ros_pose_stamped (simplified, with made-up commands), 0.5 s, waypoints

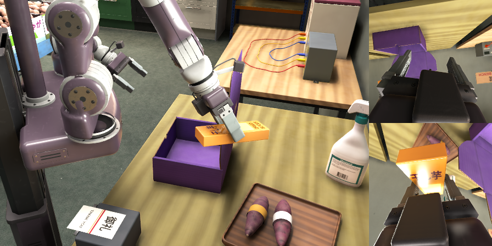R 372 -314 1200, 44 -26 -86, 8 96 -25, 65. L 292 312 1071, 66 -45 -60, 70 66 27, 94. Base. Camera 3 -943 1659, 31 79 -52, 93 -36 2
right_pose: {position: {x: 0.3721, y: -0.3141, z: 1.2001}, orientation: {x: 0.008, y: 0.964, z: -0.134, w: 0.230}}
right_gripper: {position: 0.0654}
left_pose: {position: {x: 0.2922, y: 0.3118, z: 1.0708}, orientation: {x: 0.405, y: 0.797, z: -0.059, w: 0.444}}
left_gripper: {position: 0.0940}
base: {forward: 0.0000, left: 0.0000, turn_left: 0.000}

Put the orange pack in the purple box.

right_pose: {position: {x: 0.3120, y: -0.1831, z: 1.2129}, orientation: {x: 0.140, y: 0.958, z: -0.126, w: 0.216}}
right_gripper: {position: 0.0597}
left_pose: {position: {x: 0.2914, y: 0.3123, z: 1.0709}, orientation: {x: 0.406, y: 0.797, z: -0.059, w: 0.444}}
